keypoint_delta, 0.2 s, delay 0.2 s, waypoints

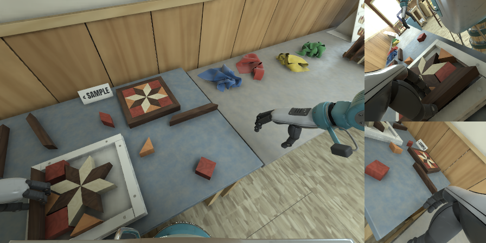R 278 415 260, 0 100 0, -71 0 70, 71, tips 15 3 124, 21 90 126, 4 90 126. L -379 447 80, -1 100 0, -88 0 -47, 19, tips 16 -28 124, 22 -61 125, 5 -62 126. Base. Camera 518, 0 80 61, 100 0 0

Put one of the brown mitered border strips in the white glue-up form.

R500500500t500500500i500501500m500500500 L500506500514500507488500493t502483495i499510497m500505498 B500500500
